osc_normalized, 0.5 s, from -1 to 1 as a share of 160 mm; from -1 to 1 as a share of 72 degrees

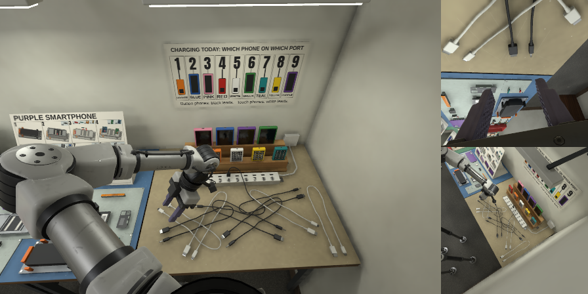R 606 143 106, -25 56 -79, -91 -42 -1, 53. Base. Head -3 44. Camera 252 -4 723, 72 -3 -69, -5 -100 0

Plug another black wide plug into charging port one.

[-0.073, 0.122, -0.369, 0.076, 0.034, -0.060, 0.10, 0.000, 0.000, 0.000, 0.000, 0.000]
